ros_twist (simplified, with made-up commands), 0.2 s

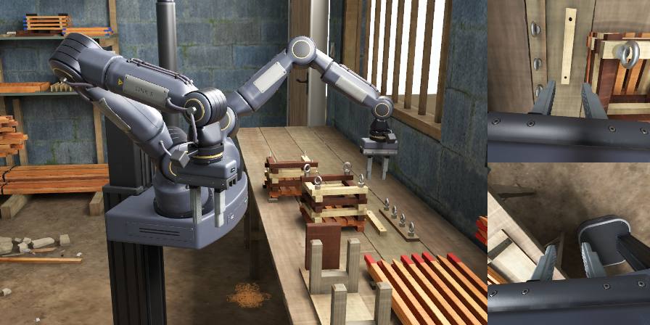R 241 -467 283, 0 0 -100, -99 16 0, 38. L 550 313 163, -4 -1 -100, -95 -31 4, 38. Base. Camera 569 -1402 670, -25 93 -27, 97 26 -1

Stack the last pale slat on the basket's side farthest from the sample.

right_twist: {linear: {x: 0.001, y: 0.002, z: 0.000}, angular: {x: 0.00, y: 0.00, z: 0.00}}
right_gripper: {position: 0.038}
left_twist: {linear: {x: -0.008, y: 0.036, z: -0.211}, angular: {x: -0.04, y: 0.15, z: 0.00}}
left_gripper: {position: 0.038}
cmd_vel: {linear: {x: 0.000, y: 0.000}, angular: {z: 0.00}}
